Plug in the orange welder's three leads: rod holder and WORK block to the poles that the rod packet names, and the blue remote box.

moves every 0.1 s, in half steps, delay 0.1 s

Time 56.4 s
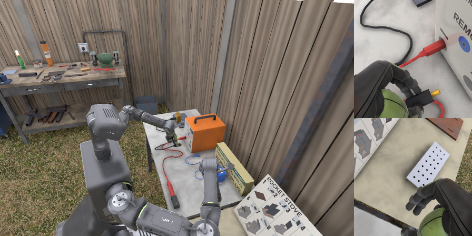C534 R549714389498592539523538410027t514525624i524568626m506567625r490540566l478539559e525664321 L506743517538590477528465411015t515467624i524437625m506437625r490457556l478458551e421679525

L524522499498500498500
L513510504
hold
hold
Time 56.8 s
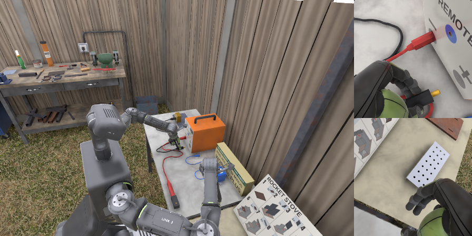C534 R549714389498592539523538410027t514525624i524568626m506567625r490540566l478539559e525664321 L511747516539589475528463412015t515467624i524437625m506437625r490457556l478458551e426682524

hold
hold
hold
L498498502
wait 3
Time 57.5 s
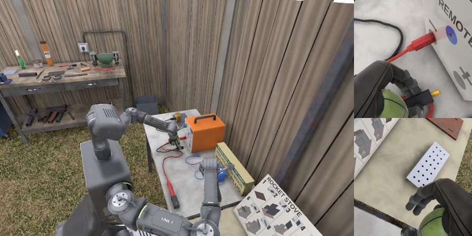C534 R549714389498592539523538410027t514525624i524568626m506567625r490540566l478539559e525664321 L511747517539589475528463411015t515467624i524437625m506437625r490457556l478458551e426682524

L508494503500498498500
L521492509
L526494511502498498500t504474490i497515495
L523496507
